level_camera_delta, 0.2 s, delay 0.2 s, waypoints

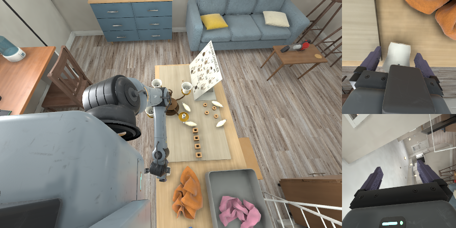R 452 241 -419, 98 -18 3, 16 95 26, 94. L -38 917 42, 14 99 -1, -10 0 -100, 94. Base. Head 85 63. Camera 1756, 0 89 45, 100 0 0

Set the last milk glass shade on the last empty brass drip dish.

R500500500501499501500 L500509500500501500495 B500501500 E500500
